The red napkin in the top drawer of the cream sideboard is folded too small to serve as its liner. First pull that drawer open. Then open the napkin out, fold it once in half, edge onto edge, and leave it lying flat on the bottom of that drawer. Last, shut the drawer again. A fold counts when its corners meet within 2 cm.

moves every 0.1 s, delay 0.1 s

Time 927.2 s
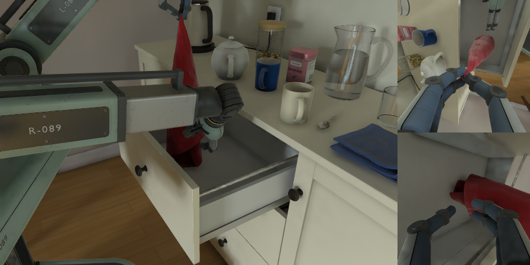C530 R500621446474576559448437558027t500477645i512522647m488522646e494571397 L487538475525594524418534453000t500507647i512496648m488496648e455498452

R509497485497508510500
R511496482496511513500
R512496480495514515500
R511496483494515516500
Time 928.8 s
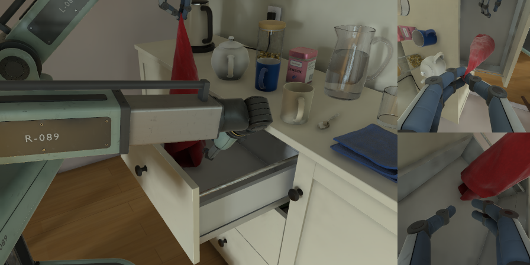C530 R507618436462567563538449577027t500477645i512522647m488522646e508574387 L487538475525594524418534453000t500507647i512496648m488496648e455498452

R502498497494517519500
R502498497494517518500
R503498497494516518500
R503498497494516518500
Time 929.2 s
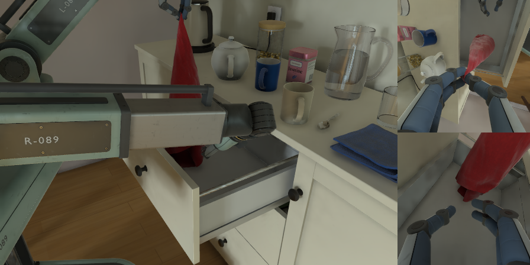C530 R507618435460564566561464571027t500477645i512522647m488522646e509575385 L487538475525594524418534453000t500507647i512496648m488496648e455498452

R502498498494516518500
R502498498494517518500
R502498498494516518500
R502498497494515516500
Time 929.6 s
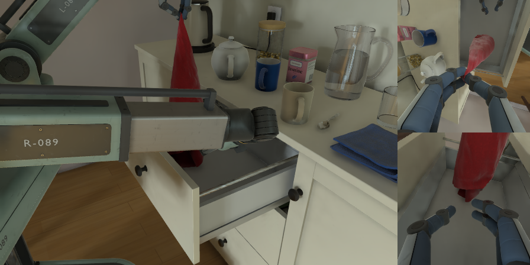C530 R508617434460560570580485558027t500477645i512522647m488522646e509576383 L487538475525594524418534453000t500507647i512496648m488496648e455498452

R502499497495512514500
R501499498497509510500
R501499499498506507500
hold
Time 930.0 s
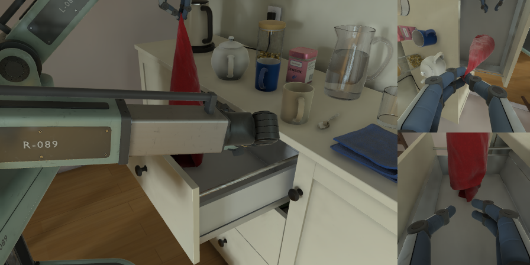C530 R508617434461558572587498550027t500477645i512522647m488522646e509577381 L487538475525594524418534453000t500507647i512496648m488496648e455498452

hold
hold
hold
hold
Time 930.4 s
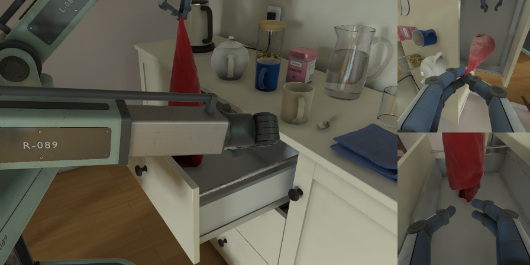C530 R509617434461557572588500548027t500477645i512522647m488522646e509577381 L487538475525594524418534453000t500507647i512496648m488496648e455498452

hold
hold
hold
hold
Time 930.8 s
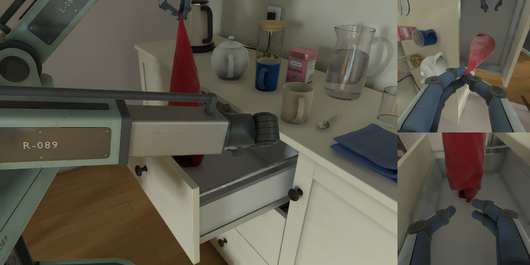C530 R509617434461557572588500548027t500477645i512522647m488522646e509577381 L487538475525594524418534453000t500507647i512496648m488496648e455498452

hold
L500499500501501500500
L500499500501503501500
L501499499502506502500
L501499499502508502500
R499500500 L501499499503511503500
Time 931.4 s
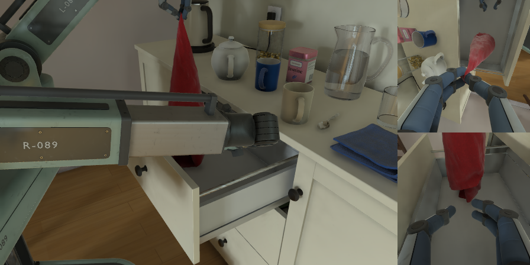C530 R509617434461557572588500548027t500477645i512522647m488522646e509577381 L487538475525594525415534459000t500507647i512496648m488496648e455498452

R499500500500499500500 L501499499504514504500
L501499500505518505500
L502499499505520505500
R499499500500499500500 L502499499506522506500
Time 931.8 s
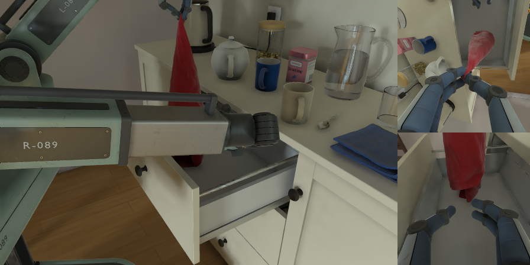C530 R508617434460557572587500549027t500477645i512522647m488522646e510577382 L488538475525594525408531475000t500507647i512496648m488496648e455498452

L502499499506523506500
R499499501500498500500 L502499499506524506500
L502499499506524506500
R499499501500498500500 L502499500506524506500
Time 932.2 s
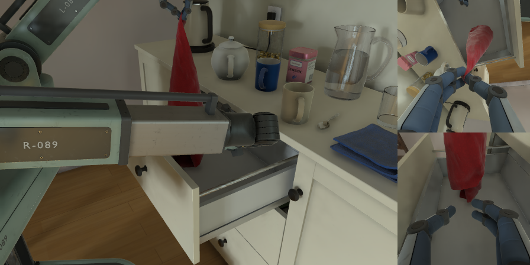C530 R508617434459557571587500550027t500477645i512522647m488522646e510577382 L488538474525594524403526502000t500507647i512497648m488496648e455497452

R499499500500498500500 L502499499507524506500
R499499500500498500500 L502499499507524506500
R499500500500498500500 L502499499507524507500
R499500501500498500500 L502499499506524507500
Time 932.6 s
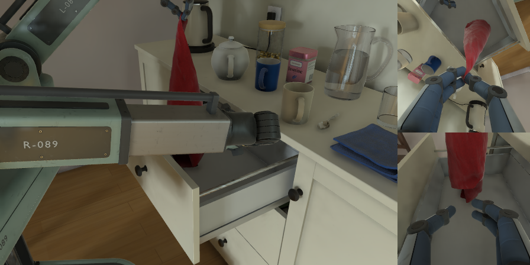C530 R508617434458557570586500552027t500477645i512522647m488522646e511577383 L489538474525593525406518529000t500507647i512497648m488496648e456497451

R499500501500497500500 L502499499506524507500
R499499501500497500500 L502499499506524506500
R498499501500497500500 L502499499506523506500
R498499501500497500500 L502499499506523506500
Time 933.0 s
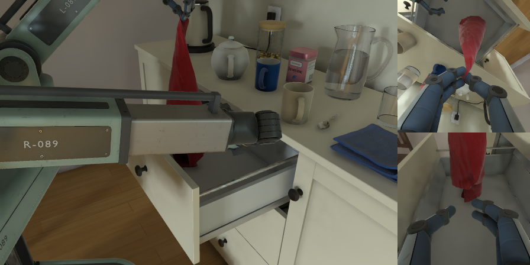C530 R507617435456557569584500554027t500477645i512522647m488522646e511577384 L489538474525594524416509553000t500507647i512497648m488496648e457497451

R498500501500497500500 L502499499507524506500
R498500502500497500500 L502499499507524506500
R498500502500497500500 L502499499507524506500
R498499502500496500500 L501499499506523506500
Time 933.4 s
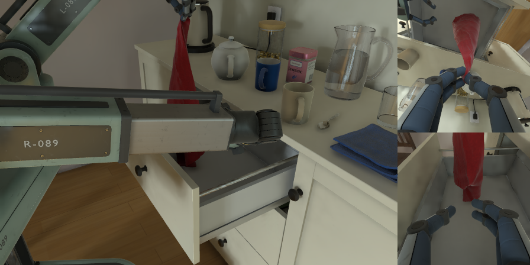C530 R506618435453557567582500557027t500477645i512522647m488522646e512578385 L490538474525593525433499574000t500507647i512497648m488496648e457497451

R498499501500496500500 L501499499506523506500
R498499501500496500500 L502499499506522506500
R498500501500497500500 L502499499506522506500
R498500502500497500500 L502499499506521506500
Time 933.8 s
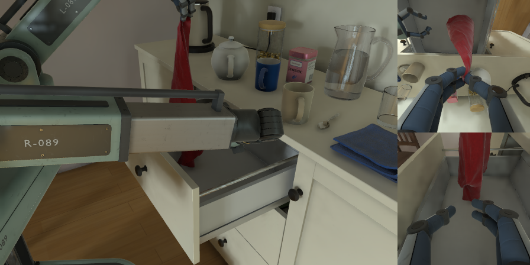C530 R506618436451558565580500560027t500477645i512522647m488522646e513578387 L491538474525594525453489588000t500507647i512497648m488496648e458497451

R498499502500496500500 L502499499505521506500
R498499502500496500500 L502499499505520506500
R498499502500496500500 L502499499505520505500
R498499502500496500500 L502499499506520505500
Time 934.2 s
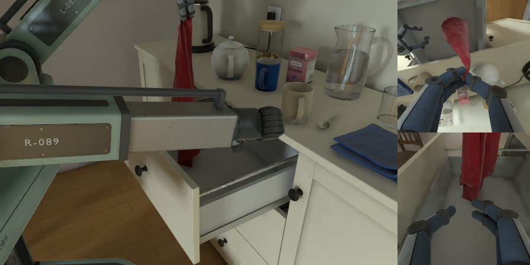C530 R505618437448558563577500564027t500477645i512522647m488522646e514578388 L491538474525594524478481596000t500507647i512497648m488496648e458497451

R498499502500496500500 L501499499506520505500
R498500501500496500500 L501499499506520505500
R498500501500496500500 L501499499505520505500
R498500501500496500500 L502499499505518505500
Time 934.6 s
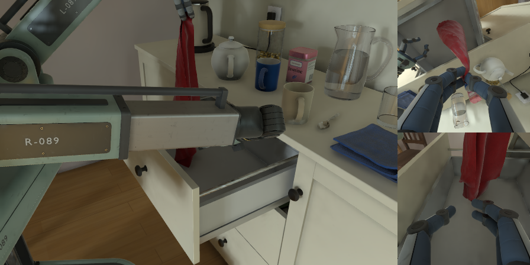C530 R504618437445558561574500567027t500477645i512522647m488522646e515578390 L492538473525593525498475597000t500507647i512497648m488496648e458497451

R498499501 L502499500504516505500
R498499501500498500500 L501499500503514504500
R499499501500498500500 L501499499503511503500
L500499499502508502500
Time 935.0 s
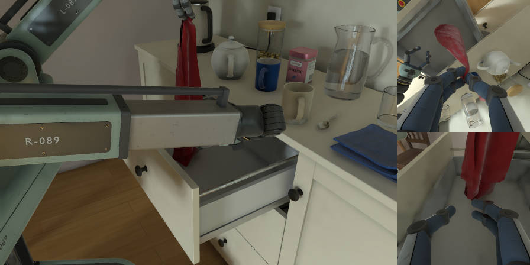C530 R504618437444558559572500569027t500477645i512522647m488522646e516578391 L492538473525594524515471595000t500507647i512497648m488496648e459497451

L501499499502505501500
R499499500
hold
L500499500500501500500
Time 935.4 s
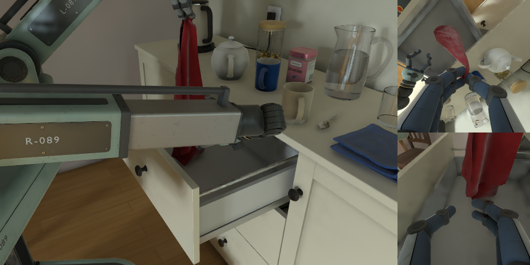C530 R503618438443558559572500570027t500477645i512522647m488522646e516578392 L492538473525594525519470593000t500507647i512497648m488496648e459497451

hold
hold
hold
hold
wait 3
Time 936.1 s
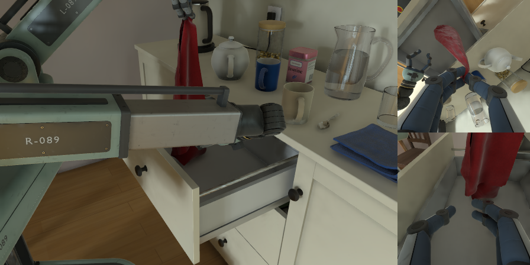C530 R503618438443558559572500570027t500477645i512522647m488522646e516578392 L492538473525594525520470593000t500507647i512497648m488496648e459497451

hold
hold
hold
hold
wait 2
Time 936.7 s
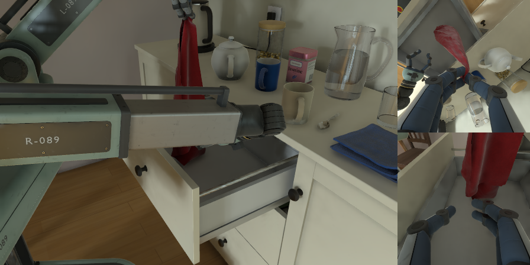C530 R503618438443558559572500570027t500477645i512522647m488522646e516578392 L492538473525594525520470593000t500507647i512497648m488496648e459497451

hold
hold
hold
hold
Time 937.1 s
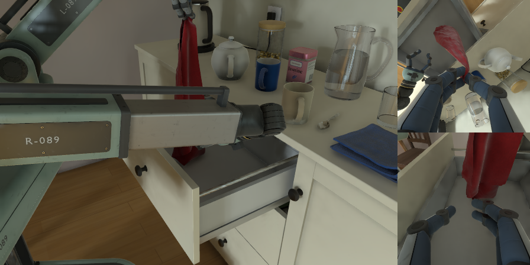C530 R503618438443558559572500570027t500477645i512522647m488522646e516578392 L492538473525594525520470593000t500507647i512497648m488496648e459497451

hold
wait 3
R500500501500499500500t500501500i500499500 L500499499
Rt500504499i500496499m500498500 L500499499500502501500
R499500503500498500500t500503500i500497500m500497500 L499499499501504501500
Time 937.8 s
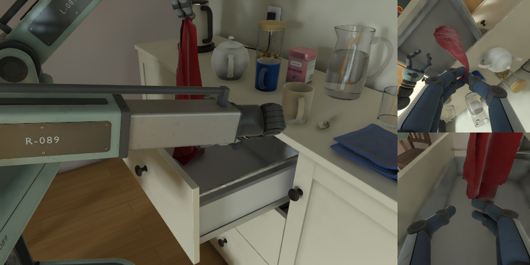C530 R503618438443558558571500570026t500478645i512521647m488522646e516578392 L492538473525594524520470593000t500507647i512497648m488496648e459497451

R498500505500497500500t500503499i500497499m500498500 L499498499501506501500
R497500508500496500500t500500501i500499500 L499498499502509501500
R496500510500495500500t500502500i500498500m500499500 L499497498502511501500
R495500512500494500500t500499500i500501500m500501500 L500497498502514502500
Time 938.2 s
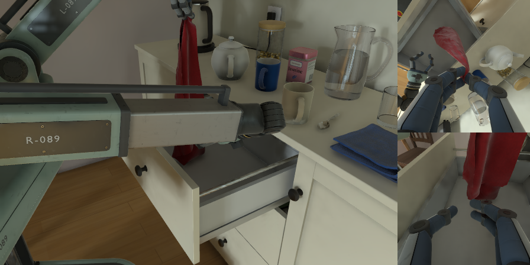C530 R503618440441558556569500573022t500480645i512518646m488520646e517578395 L492538473526594524528469591000t500507647i512497648m488496648e458497451

R494500513500493500500m500499500 L499497498502516502500
R494501515500493500500t500499500i500501500 L499497498503518503500
R494501515500492500500 L499497498503518503500
R494501516500492500500 L499497498503518503500
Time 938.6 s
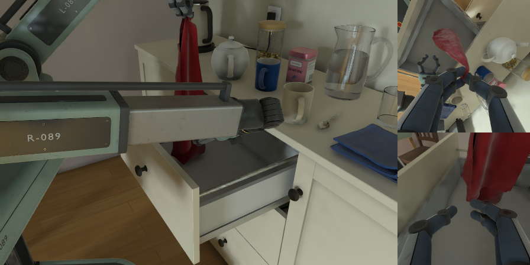C530 R501619444436558551563500578022t500480645i512519646m488519646e518579402 L492537473528594521545468583000t500507647i512497648m488496648e457496452

R493501515501492500500 L499497498503518503500
R494500514501493500500 L499497498503517502500
R494500512500494500500 L499497498502515502500
R496500511500495500500 L500498498502512502500
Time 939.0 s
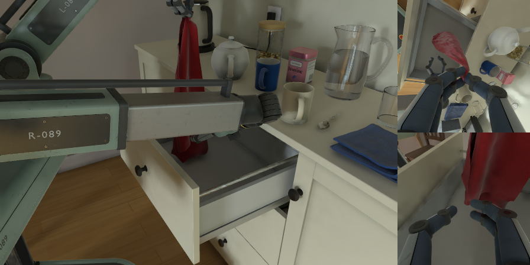C530 R499619449432557546556500583022t500480645i512519646m488519646e519579408 L491536472529594519561467572000t500507647i512497648m488496648e457496453

R497500509500496500500 L500498499501510501500
R498500506500497500500 L500498499501507501500
R498500504 L500498499501505501500
hold
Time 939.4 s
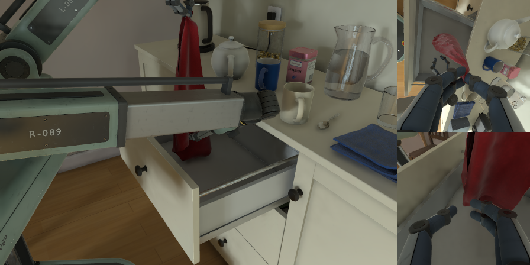C530 R498619451431558543553500585022t500480645i512519646m488519646e519580412 L491536472529594517568467566000t500507647i512497648m488496648e456495453

L500499499
L500499499500501500500
hold
hold
